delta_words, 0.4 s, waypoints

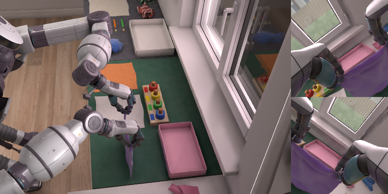R -15 1061 841, 20 98 5, 94 -20 26, 0, tips 22 51 152, 29 70 154, 6 69 153. L -47 1059 1023, 20 98 2, -98 20 -6, 0, tips 22 -50 152, 30 -70 154, 6 -67 154. Base. Camera 1287, 3 69 72, 100 -4 0

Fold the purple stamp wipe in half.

R right 13 down 8 away 2 tipaway 0t501508497i500493497m500499499 L right 13 down 8 away 2 tipaway 0 open 1t500491497i500507498m500502499 B500500500
